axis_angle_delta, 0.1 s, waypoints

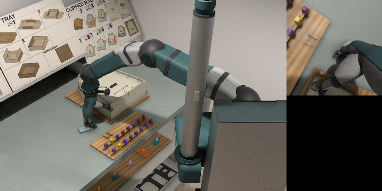R 414 496 846, 36 -48 -80, -46 65 -60, 84, tips 31 -4 124, 21 96 126, 4 94 125. Base. Camera -928 318 1979, 80 0 -60, 0 -100 1

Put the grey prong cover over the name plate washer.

position: 0.4 2.8 -0.2; rotation: -0.05 0.07 1.00 8.0; gripper: 8.6; thumb: -1.6 0.2 0.0; index: 0.0 0.0 0.0; middle: -0.1 0.8 0.0
base: 0.0 0.0 -0.1
